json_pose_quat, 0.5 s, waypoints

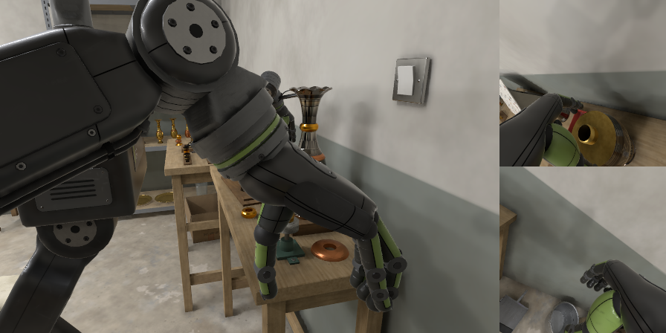R 288 -413 245, 0 0 -100, 99 -17 0, 69, tips 15 5 125, 21 89 126, 4 89 125, -12 90 122, -27 89 109. L 539 370 189, -1 -2 -100, -67 -74 2, 96, tips 15 12 123, 24 -106 124, 6 -107 125, -10 -40 66, -21 -39 59. Base. Camera 178 -633 429, 22 93 -30, 97 -23 -2
{"right": {"position": [0.288, -0.413, 0.245], "rotation": [0.000, 0.764, 0.646, 0.000], "gripper": 0.069, "thumb": [0.015, 0.005, 0.125], "index": [0.021, 0.089, 0.126], "middle": [0.004, 0.089, 0.125], "ring": [-0.012, 0.090, 0.122], "little": [-0.027, 0.089, 0.109]}, "left": {"position": [0.539, 0.370, 0.189], "rotation": [0.009, 0.932, -0.361, -0.001], "gripper": 0.096, "thumb": [0.015, 0.012, 0.123], "index": [0.024, -0.106, 0.124], "middle": [0.006, -0.107, 0.125], "ring": [-0.010, -0.040, 0.066], "little": [-0.021, -0.039, 0.059]}, "base": [0.000, 0.000, 0.000]}

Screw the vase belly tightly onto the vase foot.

{"right": {"position": [0.288, -0.414, 0.244], "rotation": [-0.001, 0.764, 0.646, 0.000], "gripper": 0.070, "little": [-0.028, 0.091, 0.108]}, "left": {"position": [0.540, 0.369, 0.189], "rotation": [0.005, 0.996, -0.086, -0.006], "index": [0.024, -0.106, 0.125], "middle": [0.007, -0.107, 0.125]}}
